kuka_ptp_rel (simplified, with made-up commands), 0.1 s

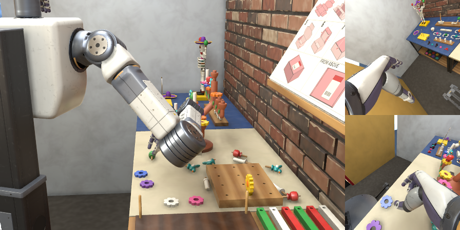R joints -23 45 10 116 85 -68 -19, 335 -266 90, -28 42 -87, 83 56 0, 32, tips 15 14 124, 15 79 126, 6 43 74, -10 41 66, -22 39 59. L joints 120 54 -78 92 86 -97 37, 548 299 588, 0 0 -100, -100 0 0, 96, tips 15 12 123, 21 -106 124, 4 -106 125, -13 -107 122, -28 -104 102. Torso joints 759. Base. Camera -920 -696 601, 93 26 -28, 27 -96 -1

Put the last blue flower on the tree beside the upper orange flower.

R: PTP_REL {A1 -1.77, A2 -1.24, A3 -0.67, A4 0.02, A5 -1.14, A6 1.37, A7 -1.43}
R: GRIP(32.3)
